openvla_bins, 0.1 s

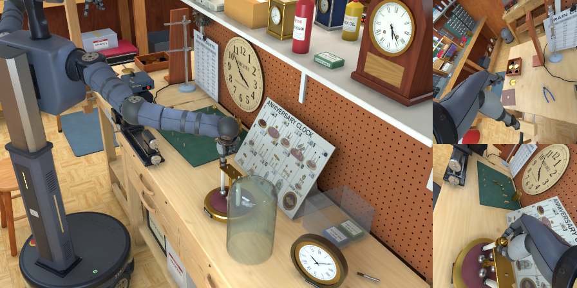R 25 58 1640, -1 84 54, 5 -53 84, 9, tips 15 29 124, 15 62 126, 7 44 70, -10 40 62, -21 39 55. L -583 -637 2201, -1 84 54, -48 47 -74, 96, tips 15 12 123, 21 -106 124, 4 -106 125, -13 -107 122, -28 -104 102. Base. Camera 1111, 0 -84 -54

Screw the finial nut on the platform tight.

128 128 128 127 163 150 0 128 128 128 128 128 128 128 128 127 128 128 127 128 128 128 128 128 128 128 128 128 255 128 128 128 128 128 128 128 128 128 128 128 128 128 128 128 128 128 128
